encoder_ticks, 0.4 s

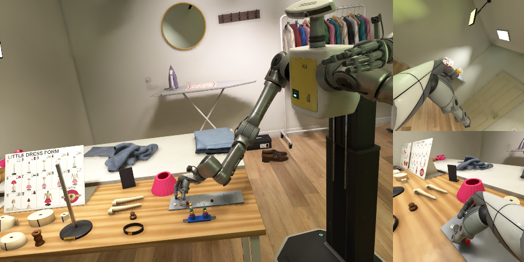R joints 37 1 -51 58 -20 -83 146, 726 -46 783, 56 15 -82, 26 -97 0, 8, tips 17 33 122, 18 68 124, 7 47 80, -10 43 71. L joints -35 56 92 140 -114 68 -69, 329 530 1380, 97 -19 -11, -20 -98 -9, 104, tips 9 10 133, 25 -112 135, 6 -113 135, -11 -113 131. Torso joints 783. Base. Camera 800 1211 1481, -15 -94 -30, -97 20 -13
2471,2061,1468,2712,1822,1109,3707,8,17,33,122,18,68,124,7,47,80,-10,43,71,1648,2687,3093,3639,751,2819,1259,104,9,10,133,25,-112,135,6,-113,135,-11,-113,131,783,0,0,2048

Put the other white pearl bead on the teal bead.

2509,2033,1437,2579,1847,1184,3762,6,17,35,122,18,66,124,7,47,80,-10,43,71,1648,2685,3092,3641,751,2818,1259,104,9,10,133,25,-112,135,6,-113,135,-11,-113,131,784,0,0,2048
